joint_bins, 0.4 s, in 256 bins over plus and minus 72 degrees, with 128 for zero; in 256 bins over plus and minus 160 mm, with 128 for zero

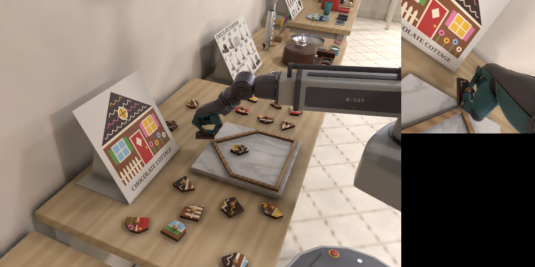R joints -29 84 28 -8 -48 15, 588 301 65, -1 1 -100, 95 31 -1, 0, tips 18 36 104, 19 58 104, 7 32 71, -8 28 65, -17 31 57. Torso joints 670. Base. Camera -98 1014 721, 59 -59 -55, -69 -72 4

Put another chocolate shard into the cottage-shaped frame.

112 128 121 90 98 208 1 128 128 128 128 128 128 128 128 128 128 128 128 128 128 128 128 128 128 128
